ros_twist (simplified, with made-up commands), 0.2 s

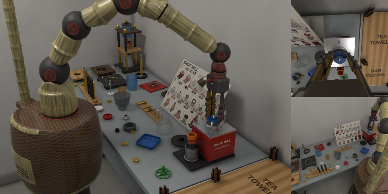R 458 -539 198, 0 0 -100, -34 -94 0, 52. Camera -686 -1222 907, 65 62 -43, 69 -73 -2

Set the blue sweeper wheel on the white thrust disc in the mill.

twist: {linear: {x: 0.002, y: 0.001, z: -0.025}, angular: {x: 0.00, y: 0.00, z: 0.00}}
gripper: {position: 0.044}
